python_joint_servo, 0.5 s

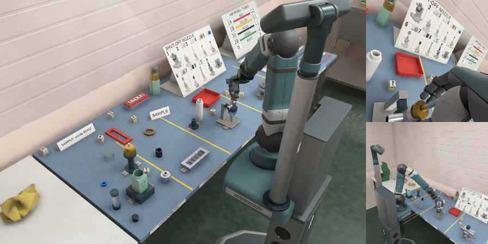R joints 43 1 135 6 0, 386 -284 172, 0 0 -100, 73 -68 0, 35, tips 15 22 124, 24 72 125, 6 72 125. Torso joints 609. Base. Camera -285 953 1058, 50 -63 -60, -78 -62 0
arm.servo_j([0.753, 0.025, 2.354, 0.113, 0.002])
arm.gripper.move(0.035)
arm.move_thumb(0.015, 0.022, 0.124)
arm.move_index(0.024, 0.072, 0.125)
arm.move_middle(0.006, 0.072, 0.125)
torso.move(0.609)
base.move(0.000, 0.000, 0.000)

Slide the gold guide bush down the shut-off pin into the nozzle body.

arm.servo_j([0.754, -0.001, 2.333, 0.160, 0.002])
arm.move_thumb(0.015, 0.021, 0.124)
